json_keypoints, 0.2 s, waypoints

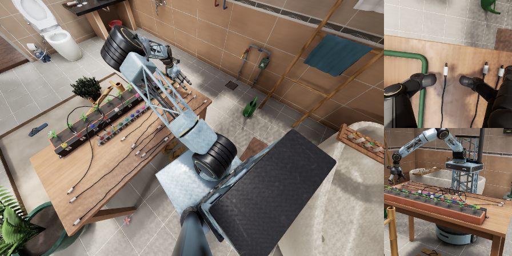R 771 -278 65, -2 -24 -97, -96 -25 9, 48, tips 0 -37 158, 30 124 157, 0 35 160, -30 125 157. Base. Camera -8 163 830, 39 -30 -87, -61 -79 0
{"arm": {"points": [773.8, -249.2, 181.0, 803.6, -269.6, 61.7, 738.1, -286.5, 67.6], "thumb": [0.0, -36.6, 157.8], "index": [30.3, 124.4, 157.2], "middle": [0.0, 34.6, 159.7], "ring": [-30.3, 124.7, 157.0]}, "base": [0.0, 0.0, 0.000]}

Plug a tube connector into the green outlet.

{"arm": {"points": [766.9, -251.7, 174.7, 800.9, -264.3, 55.4, 741.5, -296.5, 61.1], "thumb": [0.0, -36.6, 157.6], "index": [30.3, 124.9, 157.3], "middle": [0.0, 34.5, 159.8], "ring": [-30.3, 123.9, 157.2]}}
